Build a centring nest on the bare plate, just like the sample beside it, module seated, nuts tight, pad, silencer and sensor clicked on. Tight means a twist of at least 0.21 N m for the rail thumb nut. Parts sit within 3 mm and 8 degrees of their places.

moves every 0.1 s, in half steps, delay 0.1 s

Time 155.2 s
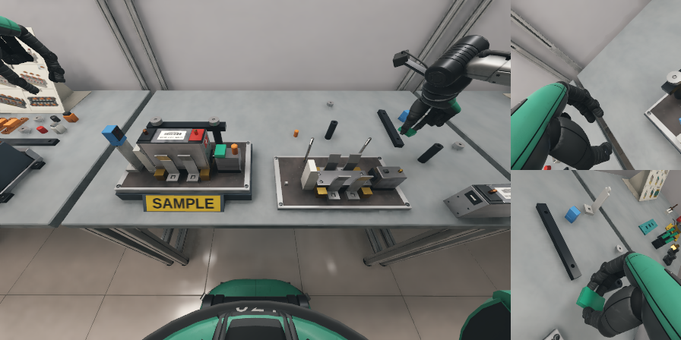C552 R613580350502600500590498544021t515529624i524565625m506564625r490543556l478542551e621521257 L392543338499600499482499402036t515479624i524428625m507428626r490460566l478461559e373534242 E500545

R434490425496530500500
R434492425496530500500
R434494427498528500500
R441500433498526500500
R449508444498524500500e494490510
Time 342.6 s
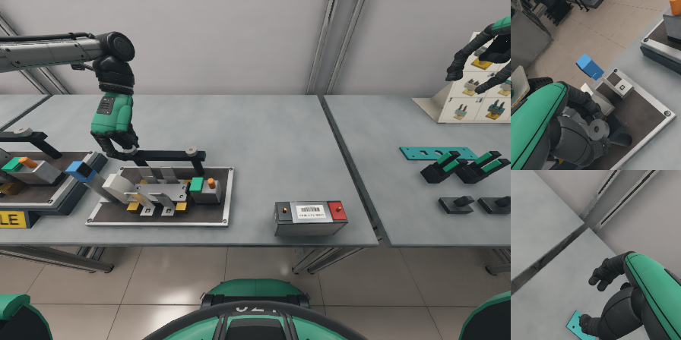C553 R611541338502600499483501599042t515518624i524576626m506575625r490540566l478539559e627524237 L418581327500600499523501597022t516472625i523436625m506436625r490457556l478458551e394518277 E500545

Lt499489497i500503499m500505498
L500498498502496500500t500496500i500501500m500502500
L500498498502494500500t500500501i500499500m500499500
L498498498502492500500t500501500i500499500m500499500
L498498498500490500500t500501500i500498500m500498500
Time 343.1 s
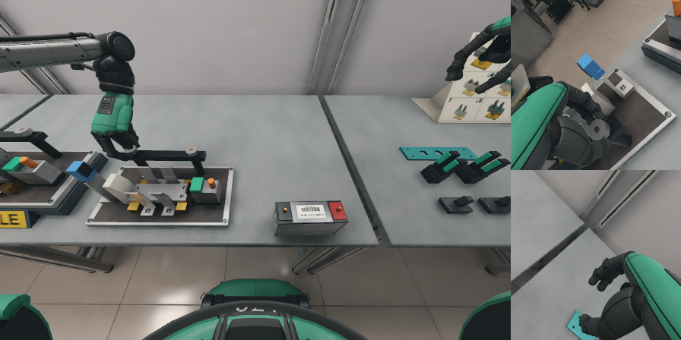C553 R611541338502600499483501599042t515518624i524576626m506575625r490540566l478539559e627524237 L419581327500600499520501598025t516474625i524435625m506435625r490457556l478458551e395519277 E500545

L500500500500482500500t500502499i500497500m500497500e500496500
L500500500500472500500t500505499i500494500m500494500r500501501l500501501
L500498500500442500500r500501502l500500503
L498500498500414500500t500502500r500502506l500501504e477510483
L498500500500400500500r500501504l501502506
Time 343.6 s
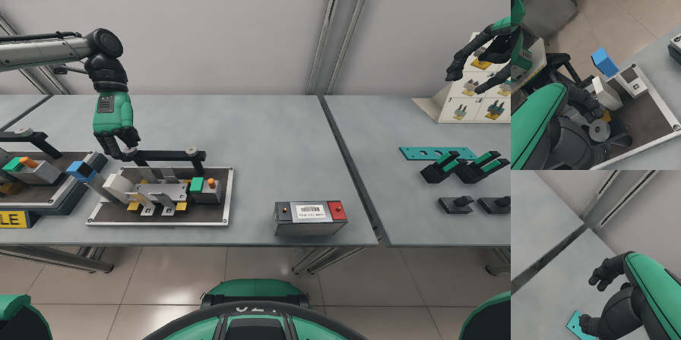C553 R611541338502600499483501599042t515518624i524576626m506575625r490540566l478539559e627524237 L419581327500600499485501599036t516479624i524429625m506429625r490458557l478458553e393519276 E500545

L498498500500396498500r500501507
L498498498500396498500l500501502e449508442
L498498498500396498500t499500500r500501503l500500502
L500498498502396498500r500500502
L500500498502396498500r500500501
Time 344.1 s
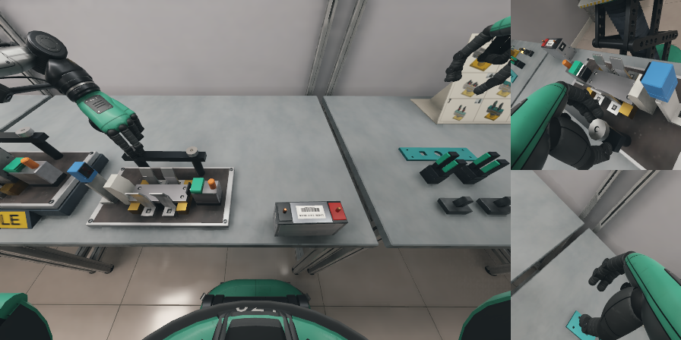C552 R611542339502600499483501599042t515518624i524576626m506575625r490540566l478539559e627524238 L418582327500600499410500544036t515479624i524428625m506428625r490460565l478460558e383522264 E500545

L500498498500396498500l501501501
L500498498500396498500
L500498500502396500500
L502498500502398500500
L502498498502400500500
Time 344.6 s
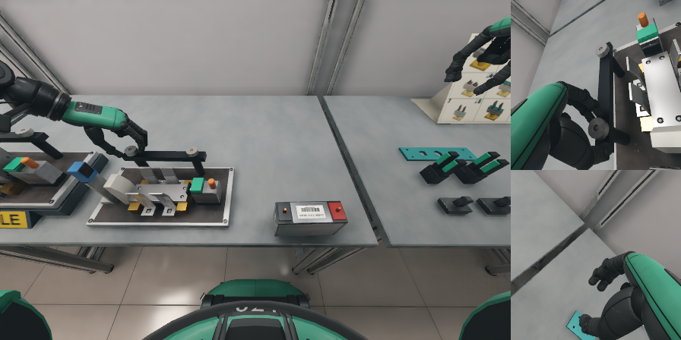C552 R611542339502600499483501599042t515518624i524576626m506575625r490540566l478539559e627524238 L419582326500600499408500460036t515479624i524428625m506428625r490460566l479461560e373530240 E500545

L502498500502404500500e495530448
L502498500502406500500
L502498500502406500500
L502496500502404500500
L502498500500400500500
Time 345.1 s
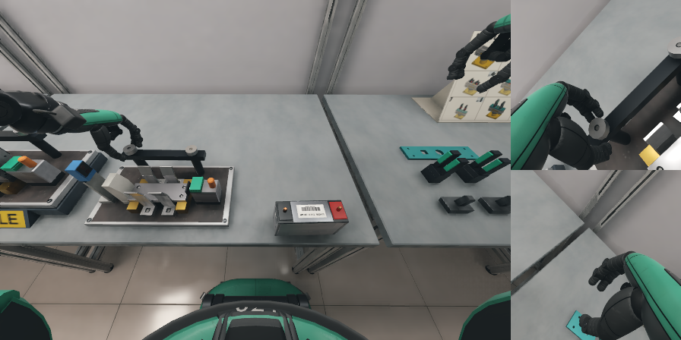C553 R611541338502600499483501599042t515518624i524576626m506575625r490540566l478539559e627524237 L419581326500600500484500401036t515479624i524428625m506428625r490460566l479461560e372535228 E500545

L502498502500398502500e509466566
Re498496498 L502500502500396502500e518450585
L500498502500396502500
L498498502500396502500e543446602
L500500500498396502500
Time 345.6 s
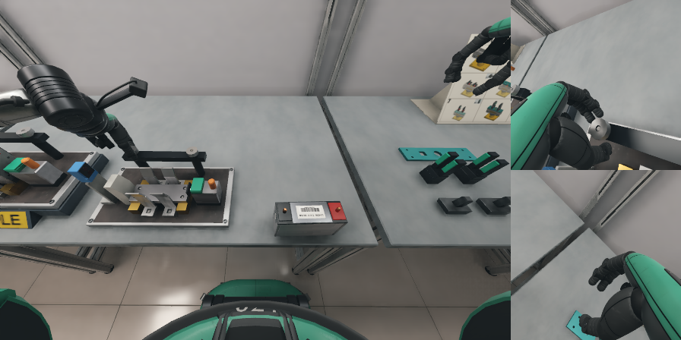C552 R611542339503600499483501599042t515518624i524576626m506575625r490540566l478539559e627524238 L419582327501600500572499430036t515479624i524428625m506428625r490460566l479461560e374527246 E500545

L500498500498396502500
L502500500498398502500e558472581
L502500500498398502500
L500498500498398500500e551482556
L500498500496398500500e548472544
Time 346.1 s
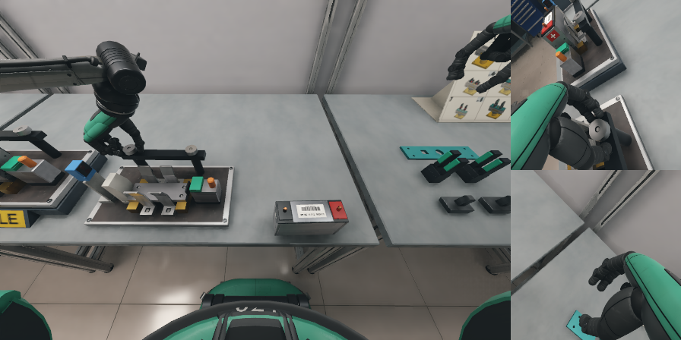C553 R611541338503600499483501599042t515518624i524576626m506575625r490540566l478539559e627524237 L419581326500600501598500519036t515479624i524428625m506428625r490460566l479461560e387517268 E500545

L500496500498424500500
L500496500498466500500
L500500500498492500500e506494504
L500500500
hold
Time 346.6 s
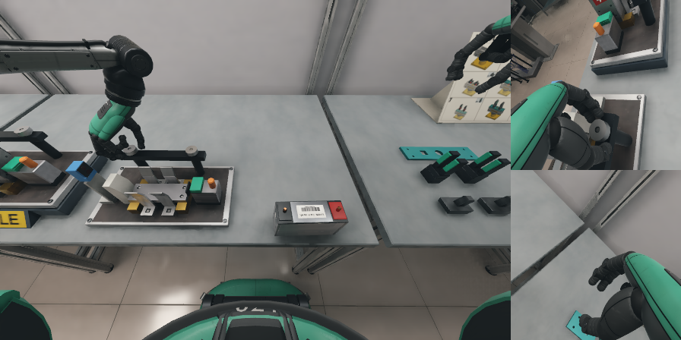C553 R611541338503600499483501599042t515518624i524576626m506575625r490540566l478539559e627524238 L419581327499600499580501560036t515479624i524428625m506428625r490460566l479461560e394514275 E500545

Lt500499500i500499500m500501500
Lt500495500i500504500m500505500
hold
Lt500495500m500505500
Lt500496500i500504500m500504500
Lt500501500
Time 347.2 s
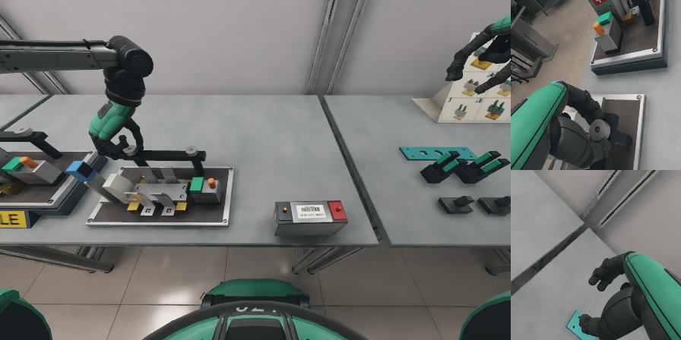C553 R611541338502600499483501599042t515518624i524576626m506575625r490540566l478539559e627524238 L419581327499600499580501560027t515475624i524432625m506433625r490460566l479461560e394514275 E500545

Lt500499500i500501501m500501500
L500500498502528500500t501492498i500501499m500503498r500500499l500500499
L500500500502570500500t501485496i499504498m500506497r500500497l500500498
L500498498500596500500t501482495i499506498m500508497l501500497e466496462
L498498498500604500500r500500497
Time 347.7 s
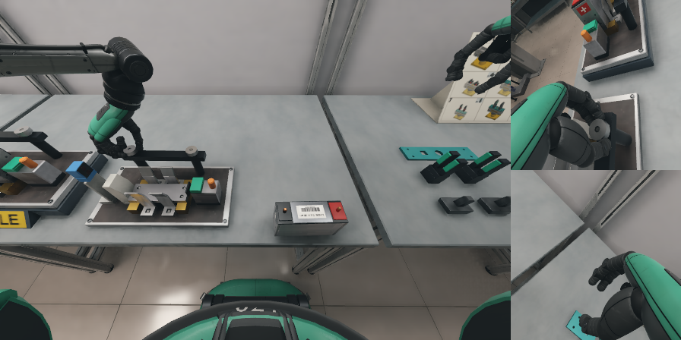C553 R611541338502600499483501599042t515518624i524576626m506575625r490540566l478539559e627524237 L419581327500600500592500538023t516473624i524435624m506435625r490460565l479461559e391514272 E500545

L498498498502606500500r500500497l501499497e449506434
L498498498502606500500t499484496r500500497
L500498498502606500500r500500497l500500498e440554413
L500498500502606500500r500500497l500500498
L498498500502606500500
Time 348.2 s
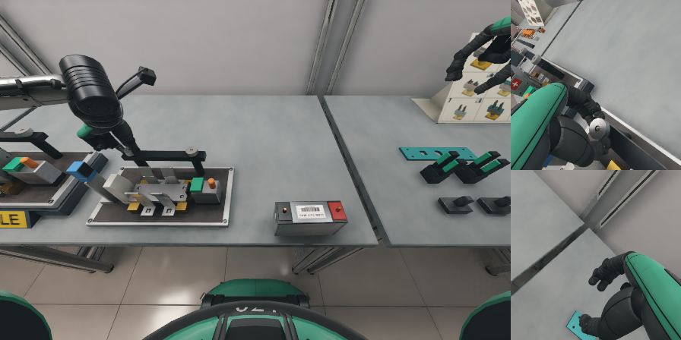C553 R611541338502600499483501599042t515518624i524576626m506575625r490540566l478539559e627524238 L419581326500600500582500443022t516472624i524434625m507435625r491460560l479460555e378519254 E500545

L498498498502606500500
L498498498502602500500r499499498l500499498
L500498500502600500500
L500498500502598498500
L498498500502596498500t498485495i499507498m499509496r500499499l500499499
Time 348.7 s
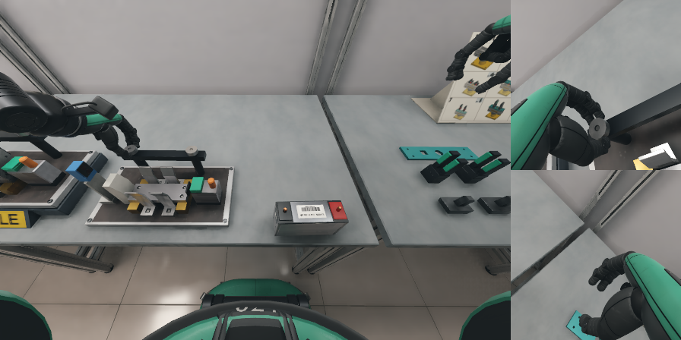C553 R611541338502600499483501599042t515518624i524576626m506575625r490540566l478539559e627524238 L419581326499600500500500400022t516471624i524434625m507435625r490459557l479460552e372534231 E500545

L498498500500596498500
L500498500500596498500
L500498500500596498500r500498499
L498496500500600498500
L498496500502606500500e518458579
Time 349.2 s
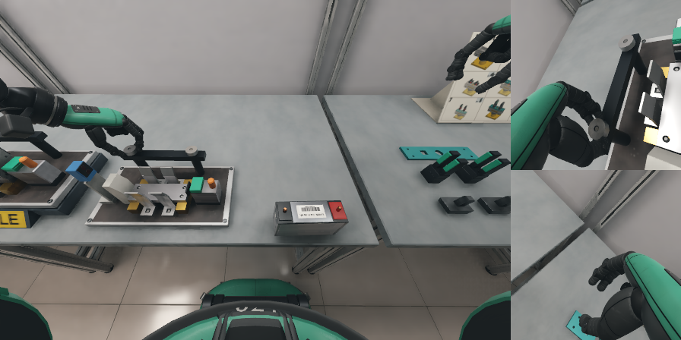C553 R611541338502600499483501599042t515518624i524576626m506575625r490540566l478539559e627524238 L419581326500600500427500431022t515471624i523435625m506435625r490458556l478459551e372532234 E500545

L500496500502606500500
L500496500500606500500e539462594
L500496500500606500500
L500496500500606500500e550476588
L502498498500606502500
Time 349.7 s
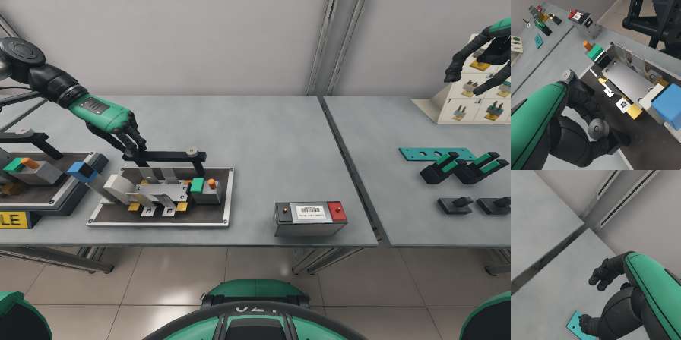C552 R611542339503600499483501599042t515518624i524576626m506575625r490540566l478539559e627524237 L418582327501600500403501522022t514471624i523435625m506434625r490457556l478459551e379524258 E500545

L502496498502608502500e553482568
L500496498502608502500
L500496498500606502500t501484496i499504499e544480544
L502496498500606502500e538478532
L502496498500598504500
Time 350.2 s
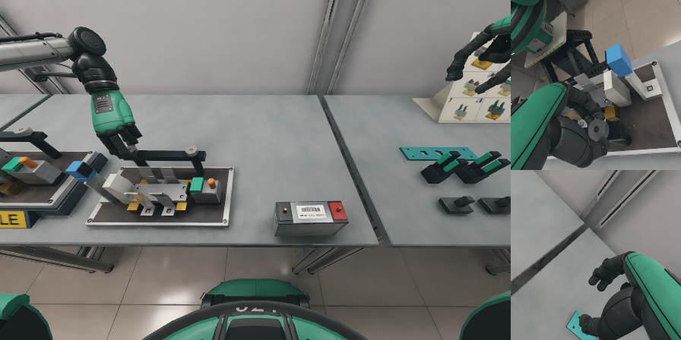C553 R611541338503600499483501599042t515518624i524576626m506575625r490540566l478539559e627524237 L418581326501600500475501597022t514472624i523436625m506435625r490457556l478459551e392519274 E500545

L500496498500562504500e514486507
hold
L498496498502504500500
hold
hold
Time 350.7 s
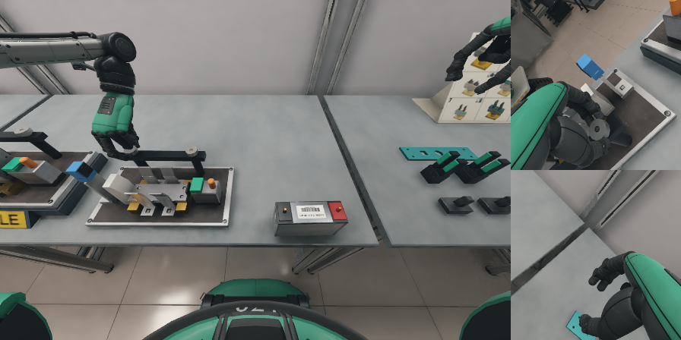C553 R611541338503600499483501599042t515518624i524576626m506575625r490540566l478539559e627524237 L419581327501600499523501597022t515472624i523435625m506436625r490457556l478459551e396516277 E500545

L500496498500496502500t499488497i500504499m500506498
L500496498500494502500t500496499i500501500m500502500
L500498498500492500500t500501500i500499500m500499500
L498498498502490500500t500501500i500498500
L498498498502484500500t500501500i500498500m500498499
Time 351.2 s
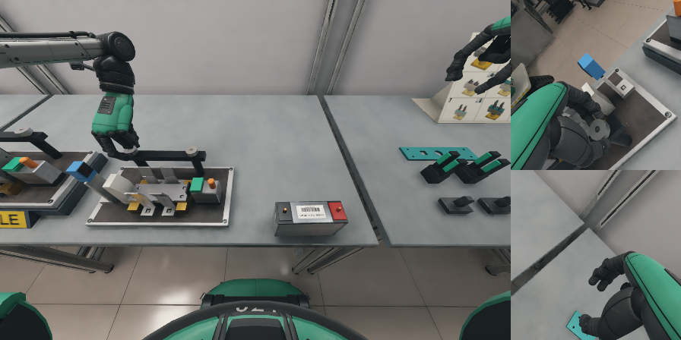C553 R611541338502600499483501599042t515518624i524576626m506575625r490540566l478539559e627524237 L419581327500600499519501598024t515474625i523434625m506435625r490457556l478459551e395516277 E500545

L500498498500472500500t500502500i500497500m500498500
L500500498500442500500t500505500i500495500m500495500r500501501l500501501
L498500500500414500500i500496500m500495500r500501502l501503503e477508483
L498500500500400498500t500502499r500502506l500502505
L500498498500398498500t500500499m501498500r500501504e456508458
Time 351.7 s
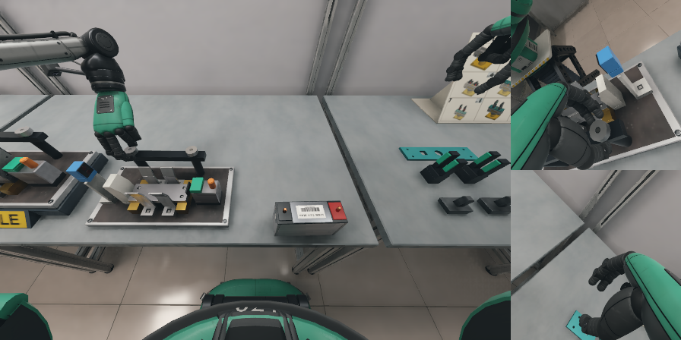C553 R611542338502600499483501599042t515518624i524576626m506575625r490540566l478539559e627524237 L418581327499600500476500597034t515479625i523429625m506430625r490458557l478460552e392518275 E500545

L498500498500396498500t500499500r500501507l500500502
L500498500500396498500l500499503
L500498498500396498500i500499500r500501503
L500498498502396498500r500500502
L500500498502396498500l501500501
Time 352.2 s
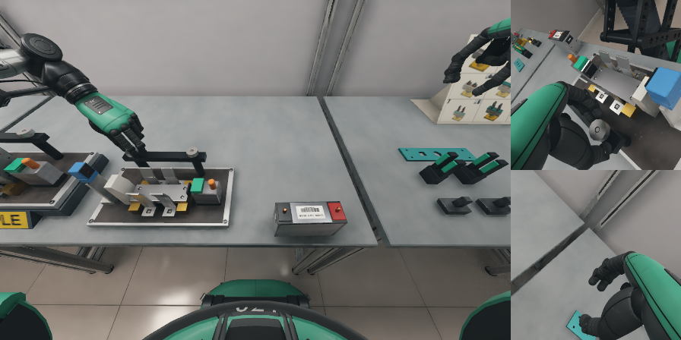C552 R611542339502600499483501599042t515518624i524576626m506575625r490540566l478539559e627524238 L419582327500600499410500544035t515478624i523428625m507428625r490459565l478461557e380523259 E500545

L500498498500398498500
L500498500500398500500l501500501
L502498500502398500500l500501501
L502498500502400500500e487540431
L502498500502404500500
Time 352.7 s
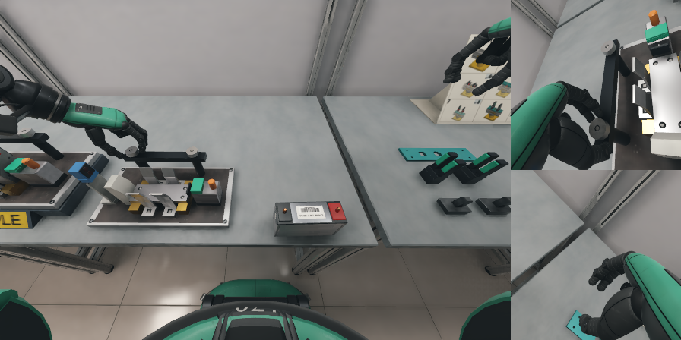C552 R611542339502600499483501599042t515518624i524576626m506575625r490540566l478539559e627524238 L419582327500600499417499444035t515478624i523428625m507428625r490460566l479460559e372532236 E500545

L502498500502406500500
L502496500502406500500
L502500500502404500500
L502498500502400502500
L502498502500398502500
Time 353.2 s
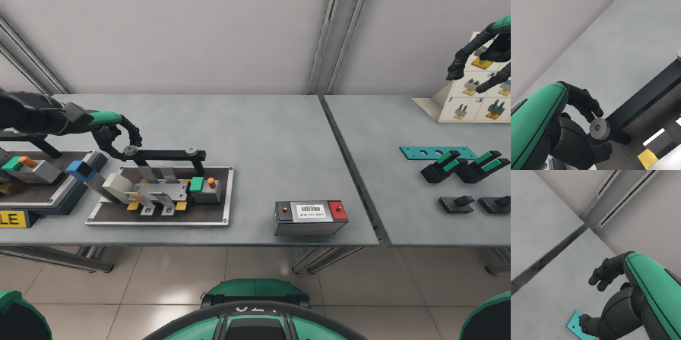C553 R611541338502600499483501599042t515518624i524576626m506575625r490540566l478539559e627524238 L419581326501600500493500400035t515478624i523428625m507428625r490460566l478461559e372534229 E500545

Re498500500 L502498502500398502500e518452585
L502500502500398502500
L498498502500396502500
L500502500498396502500e553452604
L500500500498396502500e559452593
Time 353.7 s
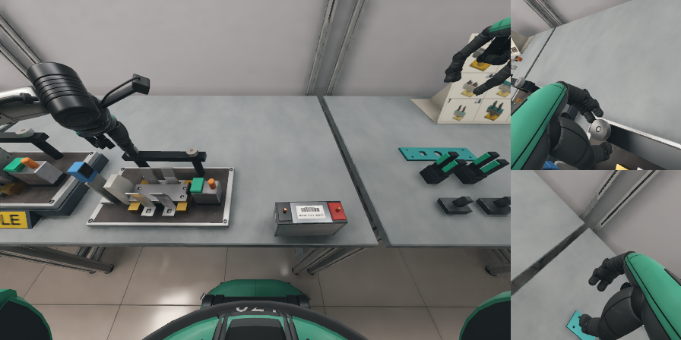C552 R611542339502600499483501599042t515518624i524576626m506575625r490540566l478539559e627525238 L419581327501600501578500437035t515478624i523427625m507428625r490460566l478461559e376525251 E500545

L500498500498398502500
L500498500496398500500
L502498500496398500500e551480556
L500500500496398500500e550470546
L500496500498424500500
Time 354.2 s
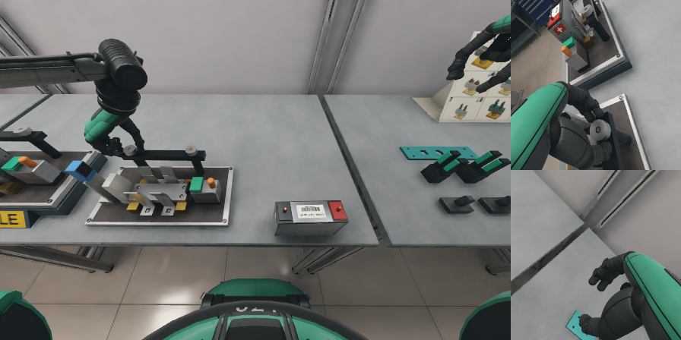C553 R611541338502600499483501599042t515518624i524576626m506575625r490540566l478539559e627525238 L419581326500600500596500528035t515478624i523427625m507428625r490460566l478461559e389516271 E500545

L500498500500466500500
L500500498500492500500
hold
Li500499500
Lt500495500i500505500m500504500
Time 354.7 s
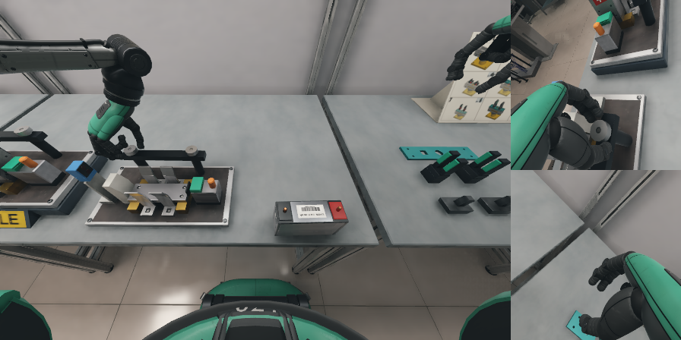C553 R611541338502600499483501599042t515518624i524576626m506575625r490540566l478539559e627525238 L419581326500600500580500560035t515478624i523427625m507428625r490460566l478461559e393515275 E500545

Li500509500
Lt500495500i500504500m500504500
Lt500501500i500504500m500504500
Lt500499499i500499500m500499500
Lt500492498i500503499m500502499r500500499l500500499
Lt501485497i499505499m499504499r500500497l501500497
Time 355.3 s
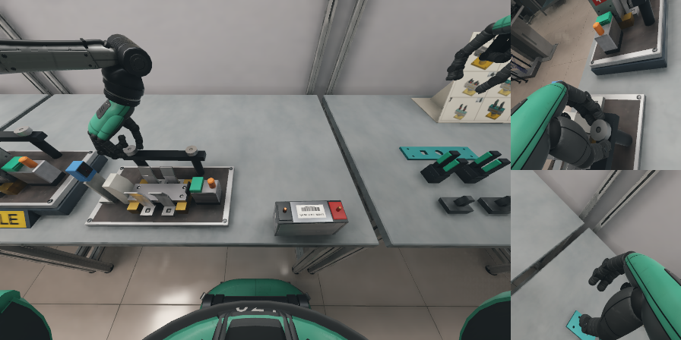C553 R611541338502600499483501599042t515518624i524576626m506575625r490540566l478539559e627525238 L419581326500600500580500559027t515475624i523434625m507433625r490460566l478461559e393515275 E500545

Lt501482496i499507499m499507498
Li499507498r500500497l501499497
Lt501483496i499509498m500506498r500500497l501499497
L498500498500526500500t501483495
L498500498500568500500r500500497l500500498
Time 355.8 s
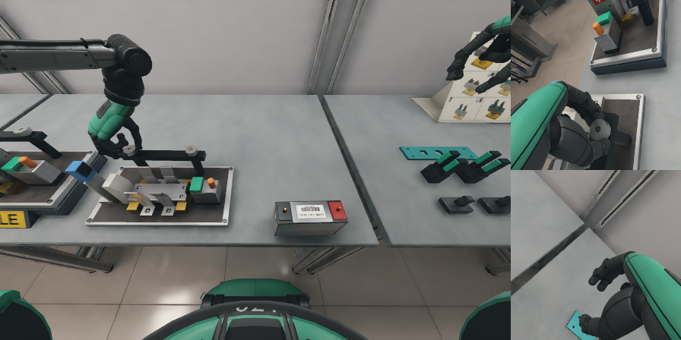C553 R611541338502600499483501599042t515518624i524576626m506575625r490540566l478539559e627525238 L419581327500600500582500557022t515472624i523435625m506436624r490460562l479460555e393515275 E500545

L498500498500594502500r500500497l500500498e466494462
L498500498500602502500
L498500498500604500500r499499497l500499498e451508438
L498500498500604500500
L500500498502602500500
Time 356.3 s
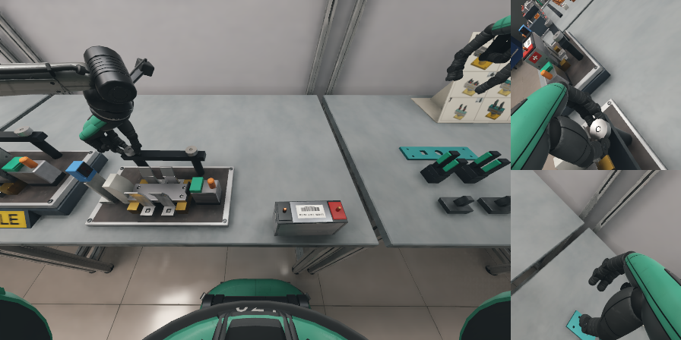C553 R611541338502600499483501599042t515518624i524576626m506575625r490540566l478539559e627525238 L419581326500600500596500473022t515472624i523435625m506436624r490459558l479460552e384515264 E500545

L500500498502602500500
L498500498502604500500i499509497r500499499l500499499
L498498498502604500500
L498498498502604500500
L500500500500604500500
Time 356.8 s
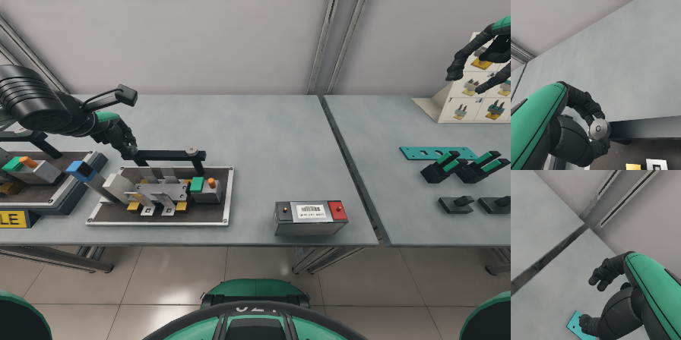C553 R611541338502600499483501599042t515518624i524576626m506575625r490540566l478539559e627525238 L419581326500600500532500405022t515472624i524435625m506435625r490458556l478458551e373529239 E500545

L500498500502600500500
L498498498502596498500
L498498498500596498500
L500498500500596498500t501485496r500499499
L500498500500598498500
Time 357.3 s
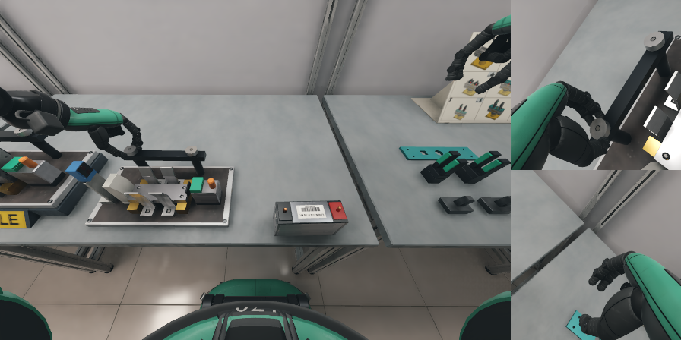C553 R611541338502600499483501599042t515518624i524576626m506575625r490540566l478539559e627525238 L419581326499600500444499417022t515471624i524434625m506434625r490458556l478458551e372535229 E500545

L500498498500602498500
L500498500502588498500
L500498500502548498500
hold
hold
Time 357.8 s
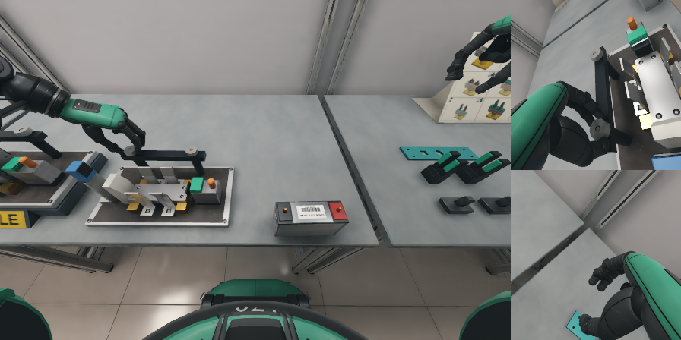C553 R611541338502600499483501599042t515518624i524576626m506575625r490540566l478539559e627525237 L419581326501600501404501471022t515471624i524435625m506435625r490457556l478458550e373529241 E500545

hold
L502498498t502477492i498514496m500510496r500500501l500500501
Lt504465484i497520492m500517492
L500498498500514500500t505462482i497521492m499518492
L500498498500548500500t505461482i497522492m499519492e514478543
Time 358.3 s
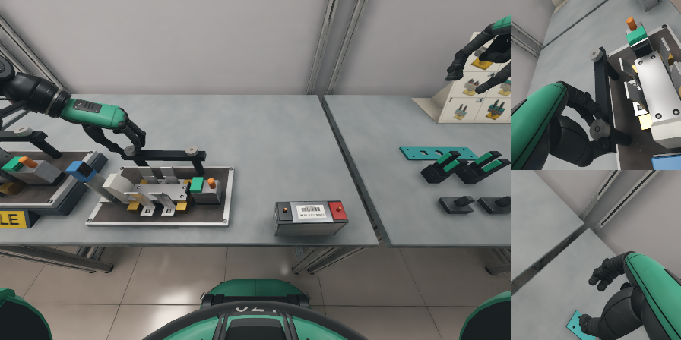C553 R611541338502600499483501599042t515518624i524576626m506575625r490540566l478539559e627525238 L419581326501600501404501472020t515471624i524436625m507435625r490457557l478458551e373529241 E500545

L500498500500578500500m499519491r500499499
L500498500500588502500t503467486i497519493m500517493l500500499
Re498500500 L500498500500590502500t502474491i497514495m500513495e542474578
L500498500500590500500t502475491m500512495
L500498500500576500500t502474490
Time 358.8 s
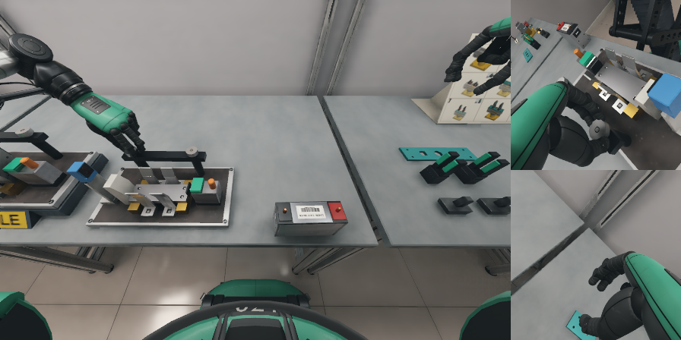C552 R611542339503600499483501599042t515518624i524576626m506575625r490540566l478539559e627525238 L418581326501600500407501536020t515471624i523437625m505436625r490457556l478458551e380523258 E500545

L500498500500542500500t501471489i498516494m500513494
Lt501468487i498517494m500514494
L500498498t500467486i498519493m500515493
hold
L500498498500516502500t499467486
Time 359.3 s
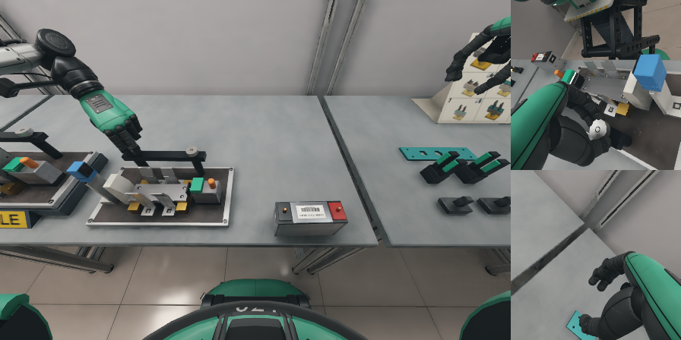C552 R611541338502600499483501599042t515518624i524576626m506575625r490540566l478539559e627524238 L419581327501600500424501565020t518471624i523436625m505436625r490457556l478458550e385522266 E500545

L500498498500558502500e530486535
L500498498500576500500
L500498498500548500500
L500498498t497468486i498517493m500513494
hold
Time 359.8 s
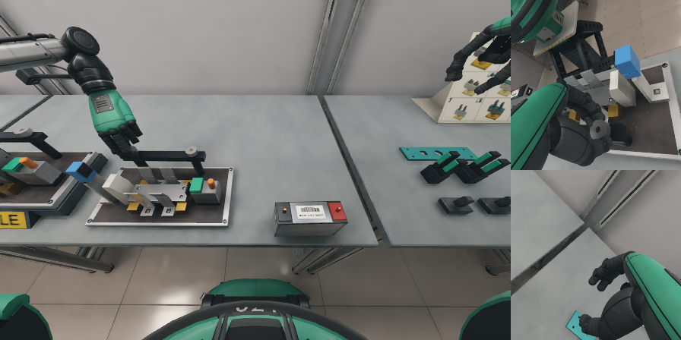C553 R611542338502600499483501599042t515518624i524576626m506575625r490540566l478539559e627524237 L418581326501600500455501590019t519471624i523436625m505437624r490457556l478458550e389520272 E500545

hold
L500498498500546500500
L500498498500584502500t495467486i497518494e529492529
L500498498500562502500
L500498498500524500500
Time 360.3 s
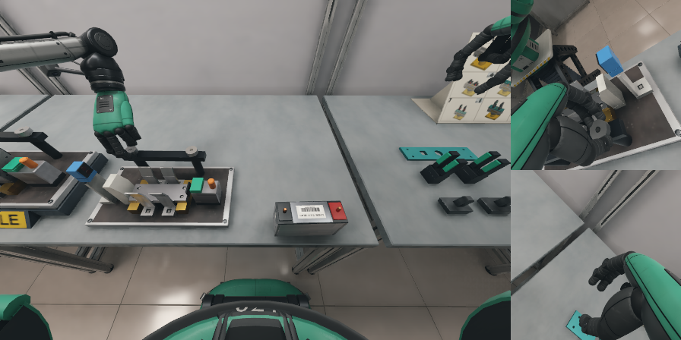C553 R611542338502600499483501599042t515518624i524576626m506575625r490540566l478539559e627524237 L418581327500600499490501600019t520471624i525436625m505437624r490457556l478458550e393519275 E500545

Lt493467486
Lt493469487i496517493
L498498498500508500500t496471488i496517494m501511495
L498498498500544500500e508490506
L498498498500576502500t497472489
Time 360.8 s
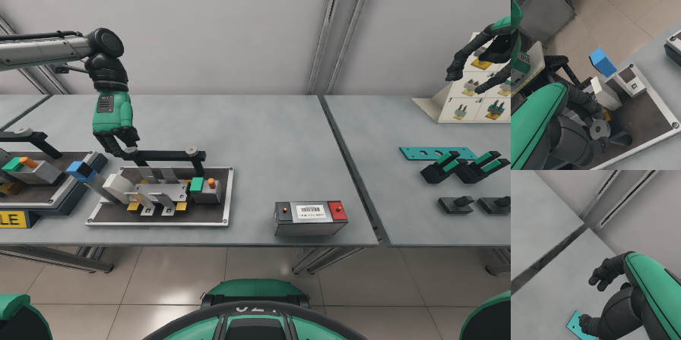C553 R611541338502600499483501599042t515518624i524576626m506575625r490540566l478539559e627524238 L419581327501600499501501600019t515471624i524436625m504437624r490457556l478458550e394519276 E500545

L498498498500558502500
L496498498500524500500
Lt493472489m502509496
Lt492472489m502508496
Lt496479493i498514495m501506497
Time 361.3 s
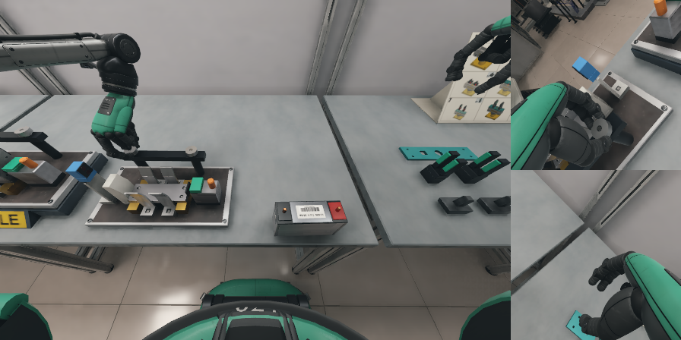C553 R611541338502600499483501599042t515518624i524576626m506575625r490540566l478539559e627524238 L419581327500600499534501594019t518471624i523435626m505439624r490457556l478458550e395517278 E500545

L494500498502498502500t497493498i499505499m500502499
L494500498502496502500t500501500i500499500m499500500
L494500500500494500500m500498500
L494500500500490500500t500501500i500498500m500497500
L496500500500482500500t500501500i500497500m500498500
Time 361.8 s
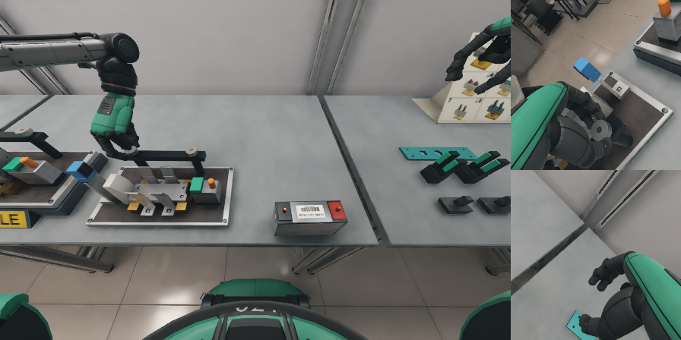C553 R611541338502600499483501599042t515518624i524576626m506575625r490540566l478539559e627524238 L419581327500600499530501595024t518474625i523434626m504436625r490457556l478458550e395518278 E500545

L498500500500472500500t500504500i500494500m500495500r500501501l500501501
L500500500500442498500t498506499m501492500r500501502l501503503e492504494
L500500500500414498500t497504500r500502506l500501504
L500498500500400500500m502496501r500501504l501501503e473508477
L498500498500396500500t498499500r500501507l501500506
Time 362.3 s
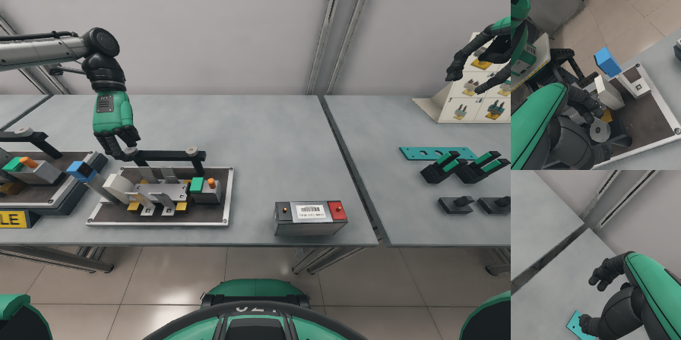C553 R611541338502600499483501599042t515518624i524576626m506575625r490540566l478539559e627524238 L418581326500600499479501598037t516480624i523428626m505428625r490459560l478460554e393519276 E500545

L498498498500396498500r500501505
L500498498500396498500r500501503e447510438
L500498498502396498500r500500502
L500498498502396498500
L500500498500396498500
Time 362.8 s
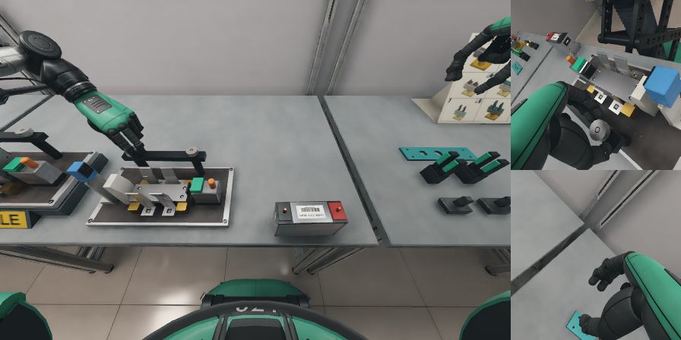C552 R611541339502600499483501599042t515518624i524576626m506575625r490540566l478539559e627524238 L419581326500600500412500547036t515479624i523428626m506427626r490460565l479460559e382522262 E500545

L502498500500402498500
L502496500502438498500
L502496500502478498500
hold
hold
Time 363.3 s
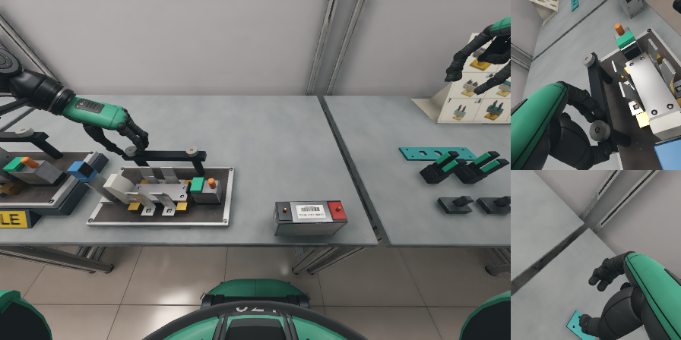C552 R611541339502600499483501599042t515518624i524576626m506575625r490540566l478539559e627524238 L419581326501600500402501483036t515479624i523428626m506427626r490459566l479460559e374528245 E500545

Lt500498500i500504499m500504499
Lt500492500i500510499m500509499
Lt500494500i500506500m500506500
Lt501490498i500504499m500504499r500500499
Lt502477493i499510497m499510496r500500497l500500498
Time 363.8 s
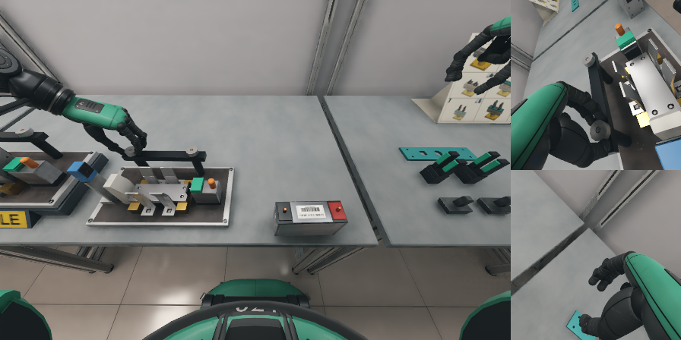C552 R611541339502600499483501599042t515518624i524576626m506575625r490540566l478539559e627524238 L419581326501600500402501483025t515474624i524434625m506433625r490459566l479460559e374528245 E500545

Lt504464484i498517493m499516492
L500500500500508500500t505463483i497518493m499517492r500500497l501500497
Re498500500 L500500500500544500500t505462483i497520493m500518492r500500497e516478539
L502498500500576502500t505464483l501499498
L502498498500560500500i497522492r500500497l500500498
